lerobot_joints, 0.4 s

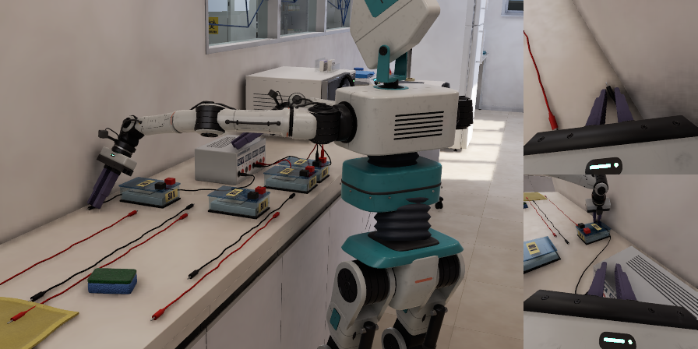R joints 79 -7 -74 56 -75 45 -39, 531 286 1055, 5 86 -50, 100 -6 0, 20. L joints 94 61 -116 37 75 -72 94, 438 794 938, -12 54 -83, 93 35 9, 19. Torso joints 384. Base. Camera -1421 1137 1538, 87 -42 -27, -43 -90 1
{"right_j1.pos": 78.7, "right_j2.pos": -6.8, "right_j3.pos": -74.4, "right_j4.pos": 55.6, "right_j5.pos": -75.4, "right_j6.pos": 45.3, "right_j7.pos": -39.2, "right_grip.pos": 16, "left_j1.pos": 93.6, "left_j2.pos": 61.3, "left_j3.pos": -116.0, "left_j4.pos": 36.9, "left_j5.pos": 75.4, "left_j6.pos": -72.0, "left_j7.pos": 94.1, "left_grip.pos": 15, "t1.pos": 383.7, "forward.pos": 0.0, "left.pos": 0.0, "turn_left.pos": 0.0}

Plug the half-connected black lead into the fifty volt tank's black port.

{"right_j1.pos": 78.7, "right_j2.pos": -6.8, "right_j3.pos": -74.4, "right_j4.pos": 55.6, "right_j5.pos": -75.4, "right_j6.pos": 45.3, "right_j7.pos": -39.2, "right_grip.pos": 16, "left_j1.pos": 93.7, "left_j2.pos": 61.5, "left_j3.pos": -116.1, "left_j4.pos": 37.3, "left_j5.pos": 75.2, "left_j6.pos": -72.3, "left_j7.pos": 94.0, "left_grip.pos": 0, "t1.pos": 383.6, "forward.pos": 0.1, "left.pos": 0.2, "turn_left.pos": 0.0}
